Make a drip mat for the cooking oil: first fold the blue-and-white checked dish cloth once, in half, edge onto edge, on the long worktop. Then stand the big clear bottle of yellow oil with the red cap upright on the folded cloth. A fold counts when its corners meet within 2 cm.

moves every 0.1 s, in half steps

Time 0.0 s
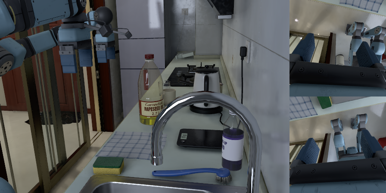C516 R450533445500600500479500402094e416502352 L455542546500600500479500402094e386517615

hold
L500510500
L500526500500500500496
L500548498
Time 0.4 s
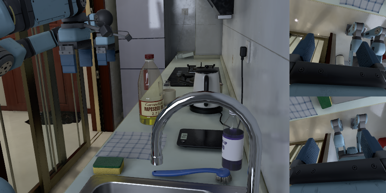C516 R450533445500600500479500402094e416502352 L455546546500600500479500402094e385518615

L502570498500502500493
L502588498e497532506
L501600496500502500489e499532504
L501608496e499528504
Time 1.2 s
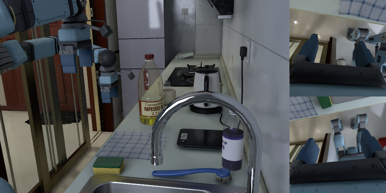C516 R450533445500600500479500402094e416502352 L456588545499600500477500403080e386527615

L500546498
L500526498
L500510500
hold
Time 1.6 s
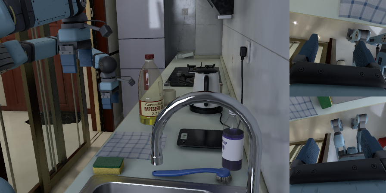C516 R450533445500600500479500402094e416502352 L456593544500600500476500403080e388528615

hold
L500502498500500498481
L504514499
L506526499500498500460
L507532497500496502475
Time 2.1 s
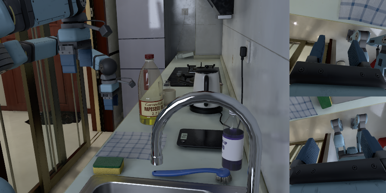C516 R450533445500600500479500402094e416502352 L457595544500600500477500403053e389527615

L509534496500496500479e515510497
L509536498e516510493
L507538497500498500500
L511544496498498500500
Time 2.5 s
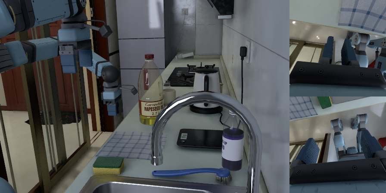C516 R450533445500600500479500402094e416502352 L459604543500600500479500402021e393529613

L511556494496500501500
L513560494494500501500e524516490
L511558494
L507548497498500500500
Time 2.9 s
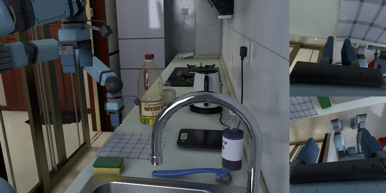C516 R450533445500600500479500402094e416502352 L461617542499600497480497402021e398531610

L504536499
L502528498498500500500
L500526500
L500516500
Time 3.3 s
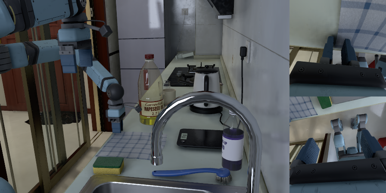C516 R450533445500600500479500402094e416502352 L462624542499600496480496402021e401533609

hold
hold
hold
L499504496500500500489
L498504491
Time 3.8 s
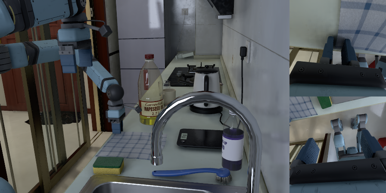C516 R450533445500600500479500402094e416502352 L462624542499600496480496402021e401533609

hold
hold
L500504502502500500500
L499502504506500499500
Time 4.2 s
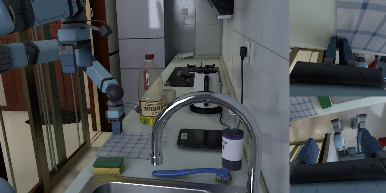C516 R450533445500600500479500402094e416502352 L462624541500600497479497402011e402533608

L499502504515500497500
L500500502523500494497
L500500500529500496500
L500500498532500494495
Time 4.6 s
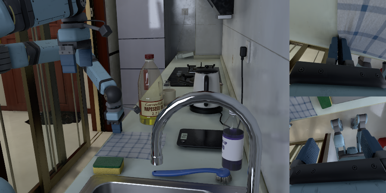C516 R450533445500600500479500402094e416502352 L462623541503599512480512403006e406532606

L499502496527500495500
L497504495519500498500
L496504497513500498500
hold
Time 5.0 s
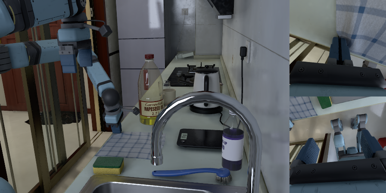C516 R450533445500600500479500402094e416502352 L461623540506596527480528406003e411532602

hold
L500506500
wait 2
L501490496
L502472488
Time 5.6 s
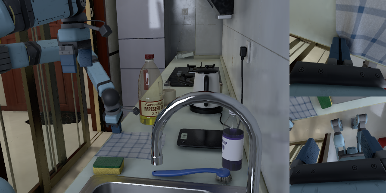C516 R450533445500600500479500402094e416502352 L462623540506596528480528406003e411532602

L506454481500500500495
L507440477
L506438469498502500500
L503440464e512480488
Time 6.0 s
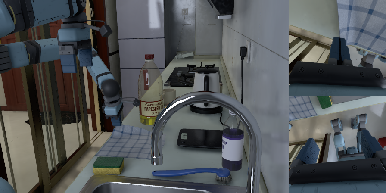C516 R450533445500600500479500402094e416502352 L463610534506596527480528406002e412529602

L502444460e520474483
L499448455
L494454448
L487466442
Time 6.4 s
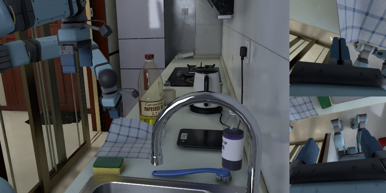C516 R450533445500600500479500402094e416502352 L462598524506596527479527406002e417524597

L485482438500502500500
L482498433
L480508435e543496455
L477514441500502500500e542496453
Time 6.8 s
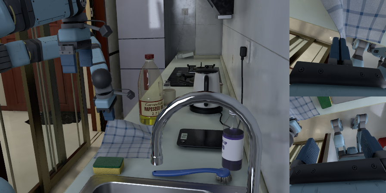C516 R450533445500600500479500402094e416502352 L458597510506596527479528406002e426523588

L480514453e531500465
L484512466e521504478
L491506484e511500486
Le503498494
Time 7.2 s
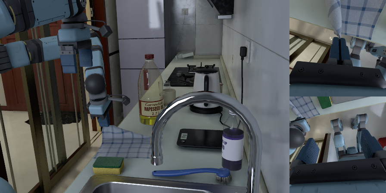C516 R450533445500600500479500402094e416502352 L455599502507596527478528407002e431523582

hold
hold
hold
L495502493500490500500
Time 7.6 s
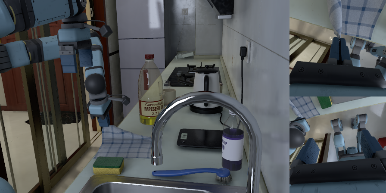C516 R450533445500600500479500402094e416502352 L455599502507596527478528407002e431523582

L487504483500480500500
L483512472500480500500
L483520464500484502500
L485530460500490502500
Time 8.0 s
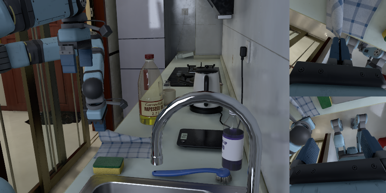C516 R450533445500600500479500402094e416502352 L452602496502596528491528404002e435525577

L488538459500494500500
L489540461
L490540466
L493538472e518518469
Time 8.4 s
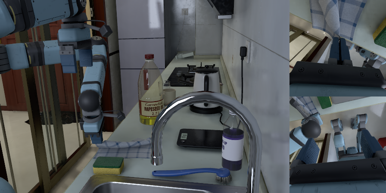C516 R450533445500600500479500402094e416502352 L449611487502596528493528404002e441530568

L494538478e516516472
L497534483e512514478
L498530487
L498528489
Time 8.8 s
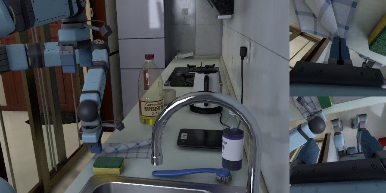C516 R450533445500600500479500402094e416502352 L448619484502596528493528404002e444533563

L500524492496500499511
L499516496485500501500
L499506496473500501500
L500502492467500502500
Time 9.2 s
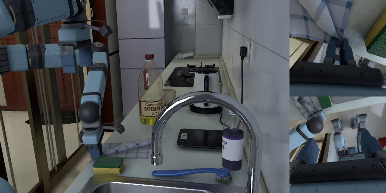C516 R450533445500600500479500402094e416502352 L448622482501599514493514401013e442536566

L498504487467500502500
L499504484473500503500
L499504482479500502500
L500502490488500500500
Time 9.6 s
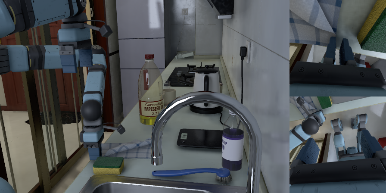C516 R450533445500600500479500402094e416502352 L448623479499600497493497400013e438540573

hold
hold
L500484500e500488502
L502466500500500500503e499476504
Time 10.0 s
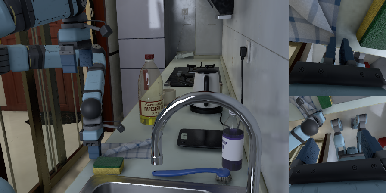C516 R450533445500600500479500402094e416502352 L448620479500600495493495400013e437539574

L509450508500496500500
L518442522500490502514
L537446542502470502500
L552458557504452501512
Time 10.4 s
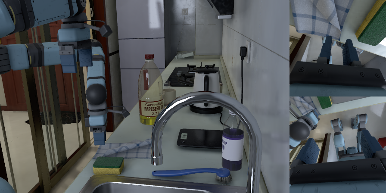C516 R450533445500600500479500402094e416502352 L454608485500600495510496401037e434533580

L561470565504446501500e468482541
L564476569504446501512e471484535
L564478569504448503500e471488533
L562478569502450500509e475492526
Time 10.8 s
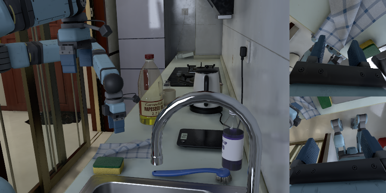C516 R450533445500600500479500402094e416502351 L468603501500600498549498413060e427530588

L555480562504454501500e480494521
L549482552504460501504e484494517
L537486540502470500500e490494510
L524492525500480500500
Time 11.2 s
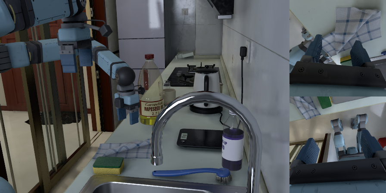C516 R450533445500600500479500402094e416502352 L478599511500600499571500429065e423529592

L512498512
hold
hold
hold
L502512502502494500482
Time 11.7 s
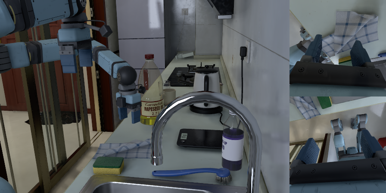C516 R450533445500600500479500402094e416502352 L478599512500600499572500431065e423529592

L505526507502488500460
L506534509500486500500
L506536511498486500479
L506538511498490498500
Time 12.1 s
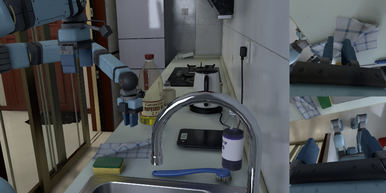C516 R450533445500600500479500402094e416502352 L480606514500600500579500439021e423531592

L508542514499496496500
L508548514497498495500
L508552512
L506546509498500498500e505510495
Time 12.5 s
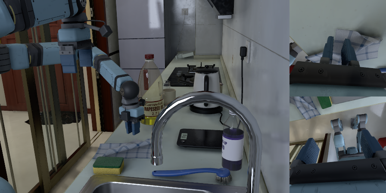C516 R450533445500600500479500402094e416502352 L481616517502600498580497440021e423536592

L503538505
L502528502
L500524500
L500516500
